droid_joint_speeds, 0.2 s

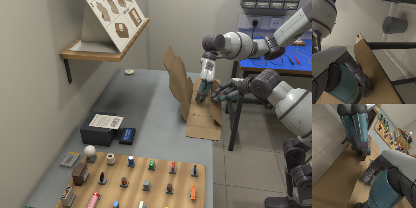R joints 39 31 -34 110 58 -71 -51, 592 -49 824, 24 2 -97, 4 100 3, 52, tips 21 22 153, 29 94 154, 6 94 154. L joints 11 22 -23 130 32 -54 -78, 525 32 857, 77 -3 -63, 4 100 0, 0, tips 19 -50 152, 31 -63 154, 6 -64 154. Torso joints 513. Base. Camera 626 1035 1467, 14 -82 -55, -99 -17 -1

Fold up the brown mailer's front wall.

[0.00, 0.00, 0.00, 0.01, 0.00, 0.00, 0.00, 0.53, 0.000, 0.000, 0.000, 0.000, 0.000, 0.000, 0.000, 0.000, 0.000, -0.14, 0.04, -0.01, 0.08, -0.07, 0.22, -0.10, 1.00, 0.000, 0.000, 0.000, -0.002, 0.005, -0.004, 0.000, 0.000, 0.000, 0.000, 0.000, 0.000, 0.00]
